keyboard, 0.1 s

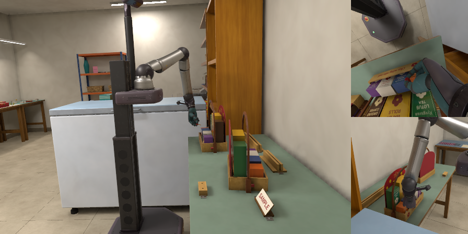R 138 379 1859, 41 41 -82, -22 91 35, 0, tips 15 38 124, 16 61 126, 7 45 64, -10 42 58, -21 41 52. Base. Camera 523, -1 17 99, 100 5 0

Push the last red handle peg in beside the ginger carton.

> d6 f2 w15 e1 l1 x1
